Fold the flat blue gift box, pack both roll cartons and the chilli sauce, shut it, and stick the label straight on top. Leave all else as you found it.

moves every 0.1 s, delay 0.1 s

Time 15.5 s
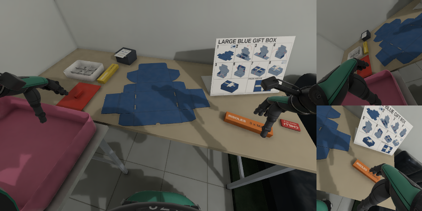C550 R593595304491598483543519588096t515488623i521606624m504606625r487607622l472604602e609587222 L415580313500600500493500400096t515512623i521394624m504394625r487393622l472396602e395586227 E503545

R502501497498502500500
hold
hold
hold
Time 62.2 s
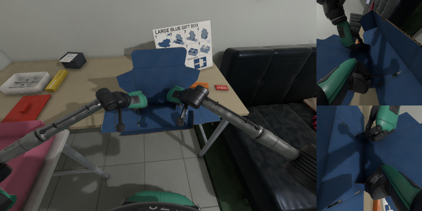C550 R525619353528585545417499555000t514538623i520550625m503551624r488554620l470546608e595582264 L478621346486586549404501472000t515461623i521449626m503449625r488448620l472452609e400578261 E503545

R501512507496503501500 L496503512499503500500 B493484514
R501512507496504501500 L496503512499503500500 B493484514
R500512506495504501500 L496503511499503500500 B494484514
R500512507495503501500 L497503511 B494484513
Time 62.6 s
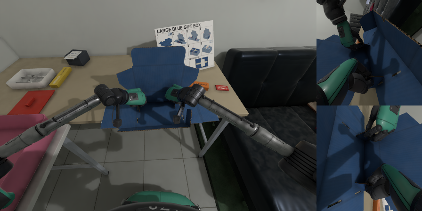C550 R524620356530585544419498558000t514538623i520550625m503551624r488554620l470546608e592582266 L477621350489586550403501476000t515461623i521449626m503448625r488448620l472452609e400577263 E503545

R501512506496503501500 L497503511498502501500 B494485513
R502512506496503501500 L497503511498503500500 B494485512
R501512506496503501500 L497503511499503500500 B494486512
R501512506496503501500 L498503510499502500500 B494487511
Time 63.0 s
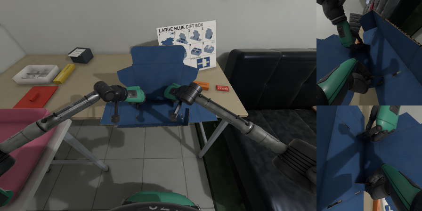C550 R523620358531585543421499561000t514538623i520550625m503551624r488554620l470546608e590582268 L475621354490586550402501480000t515461623i521449626m503448625r488448621l472452609e401576265 E503545

R502512505496503501500 L498503509498502500500t503469484i497528484m501504498 B495488511
R501512505496503501500 L498503509498502500500 B496488510
R501512505496503502500 L498503509 B496489509
R502512504 L498503508499501500500 B496490508
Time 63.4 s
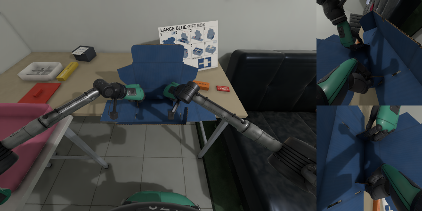C550 R522620360533585542423499564000t514538623i520550625m503551624r488553620l470545608e588583269 L475621357492586550401501483000t515461623i521450626m504449624r488448620l472452609e402576267 E503545

R502512504496502501500 L498503507499501500500 B496492507
R502512504 L498503507499502500500 B497493506
R502512503496502501500 L499503506 B497494506
R502512502 L499503505 B498494505
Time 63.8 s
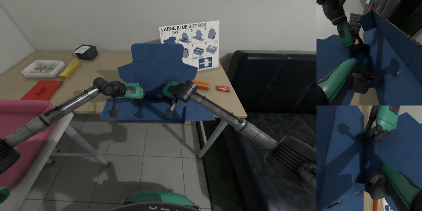C550 R521620361533585541424498565000t514538623i520550625m503551624r488554620l470546608e586583269 L474621359493586550401501485000t515461623i521450626m504448624r488448621l472452609e402576268 E503545

R502512502 L499503504r499500500 B498496503
R502512502496501501500 L499503503 B499497502
hold
hold
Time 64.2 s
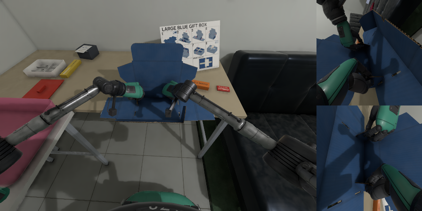C550 R521620361534585541425498566000t514538623i520550625m503551624r488553620l470545608e585583270 L474621360493586550401501485000t515461623i521450626m504448624r487448621l472451609e402576269 E503545

L500503502
hold
hold
R502508501499500501500 L500503500499500500500t502478491i498521490m500503499l500501500
R504514501498500501500 L501504498t500493498i499506498m500501500l500501500
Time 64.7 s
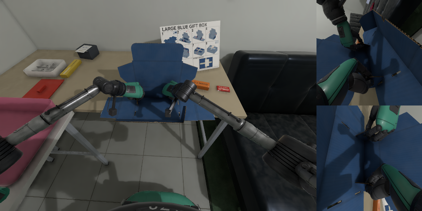C550 R521620361534584542425498566000t514538623i520550625m503551624r488554620l470546608e585583269 L474621360493586551401501485000t515461623i521450626m504448624r487448621l472452609e402576269 E503545

R504515501 Lt500501500i500499500m500499500r500499500l500499500
L500503498i500499500m500498500r500498500l500498500
L500498497t501501499i500498500r500497500
L501491494t501501499i500494501m500497499r500497500l501497500
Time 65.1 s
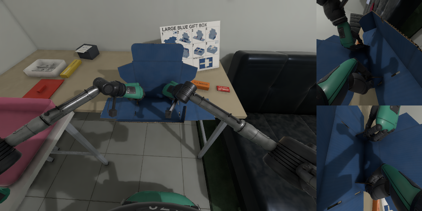C550 R521620361534584543424497565000t514538623i520550625m503551624r488553620l470546608e586583269 L474621358493586550401501485001t515464624i521448626m504447625r487446621l471450609e402576268 E503545

L501480490t501506500i500491500m500493500r500494500l500491500
L501473486499499500500t500513501i500484498m500488501r500491500l500483501
L498474485498496497500t500517501i500480498m500484501r500485501l500480501
L493479485497491493500t500518501i500483499m500483501r500482501l502483501
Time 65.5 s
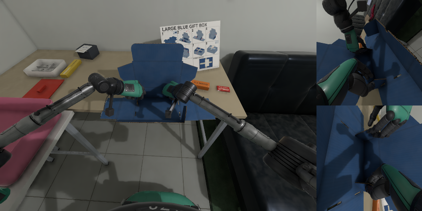C550 R521620362534584543424497565000t514538623i520550625m503551624r488553620l470546608e586583269 L474611352493587549402502483025t515475624i520435625m504435625r487436621l471435610e397573266 E503545

L484487484495484486500t500518500i501481500m500482500r500480501l499481500
L477494484494478481500t500513500i501486501m500485500r500484500l500483499
L473498484493475479500t500507500l500488499
L473498484493474478500t500502500i500496500
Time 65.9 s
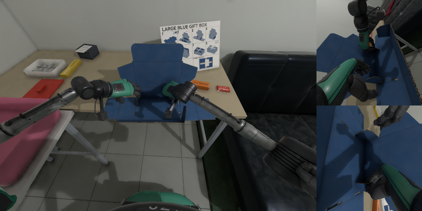C550 R521620362534584543424497565000t514538623i520550625m503551624r488553620l470546608e586583269 L466607344502591542413523455061t515492624i521415626m504416625r487415622l471414609e387568253 E503545

L473498484493474478500l501498500
L474498484493474479500
L476501485494476480500e487484467
L479504486496477482500
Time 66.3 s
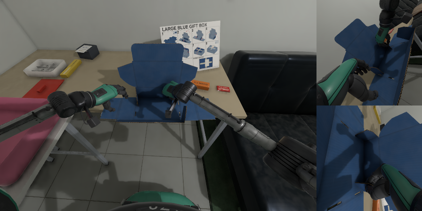C550 R521620362534584543424497565000t514538623i520550625m503551624r488553620l470546608e586583269 L456606337517591537445540427063t515492624i521414625m504415625r487414621l472412609e380561238 E503545

L481515488500477485500
L482530490505476489500e530557443
L485541491509477493500e551569438
L496541492510479497500e571569441
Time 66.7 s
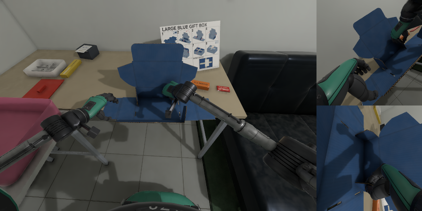C550 R521620362534584543424497565000t514538623i520550625m503551624r488553620l470546608e586583269 L449615332520585549478552418063t515492624i521414625m504415625r487414621l472412609e390579217 E503545

L507532497508483499500
L516509508505490500500
L518489520
L516479531
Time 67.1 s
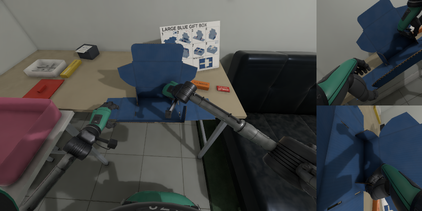C550 R521620362533584543424497565000t514538623i520550625m503552624r488554620l470546608e585583269 L453620334513580558492559420063t515492624i521414625m504415625r487414621l472412609e410595210 E503545

L516478534499500500500
L524480529
L534483519t501498500
L542491507
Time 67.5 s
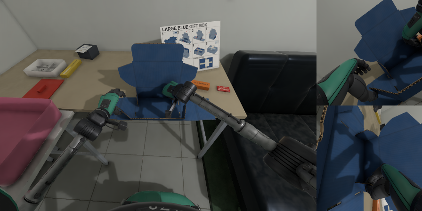C550 R521620362534584543424497565000t514538623i520550625m503551624r488554620l470546608e586583269 L463611345513581558492559419064t514493624i521414625m504415625r487414621l472412609e414600224 E503545

L541497498
L533502494t503498500
L522504495
L511504498
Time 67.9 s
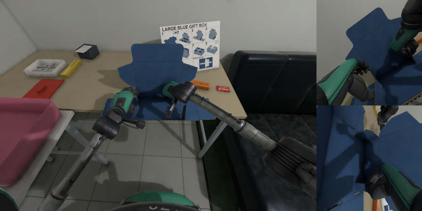C550 R521620362534584543424497565000t514538623i520550625m503551624r488554620l470546608e586583269 L476610343513581558492559420061t514491624i521414625m504415625r487414621l472412609e424604224 E503545

hold
Lt502501500
hold
hold
